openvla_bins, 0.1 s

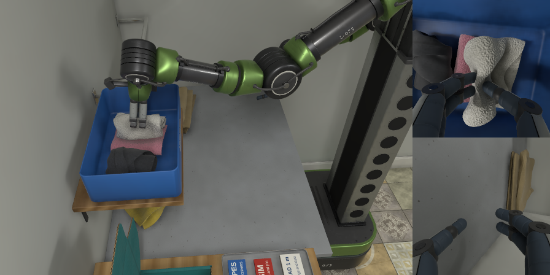R 217 -195 1534, -74 51 43, -67 -52 -53, 43, tips 0 -30 146, 12 30 147, -12 30 147. L -180 -48 941, -15 72 67, -5 -69 73, 7, tips 0 10 142, 12 -13 146, -12 -14 146. Base. Camera 1001, -3 -73 -68

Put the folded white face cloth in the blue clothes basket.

128 128 128 128 128 128 87 128 128 128 128 128 128 128 128 128 128 133 130 128 128 128 0 128 128 128 128 128 128 128 128 128 128 128 128
